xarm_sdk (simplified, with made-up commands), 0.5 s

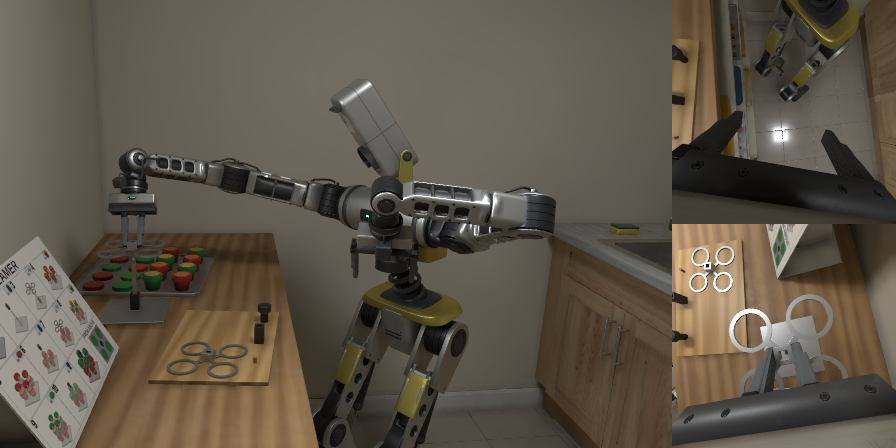R 597 -392 192, 25 35 -90, 80 -60 -2, 24. L 329 199 204, -35 -24 -91, -58 82 0, 110. Base. Camera 1274 923 607, -71 -66 -24, -68 73 4
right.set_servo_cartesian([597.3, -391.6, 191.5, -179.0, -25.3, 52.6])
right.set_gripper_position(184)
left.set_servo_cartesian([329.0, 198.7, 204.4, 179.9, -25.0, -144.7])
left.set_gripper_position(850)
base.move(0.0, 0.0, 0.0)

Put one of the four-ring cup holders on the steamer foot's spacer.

right.set_servo_cartesian([598.0, -393.0, 177.7, -179.2, -25.3, 52.6])
right.set_gripper_position(0)
left.set_servo_cartesian([328.6, 198.9, 204.6, 180.0, -25.1, -144.7])
